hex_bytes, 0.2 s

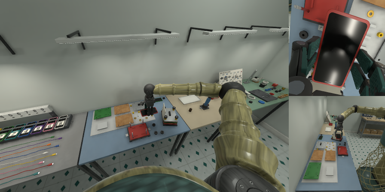R 39 643 576, 1 100 0, -29 0 96, 72. Base. Camera 831, 0 64 77, 100 0 0

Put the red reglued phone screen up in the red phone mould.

A016E78CD800800800727800800800
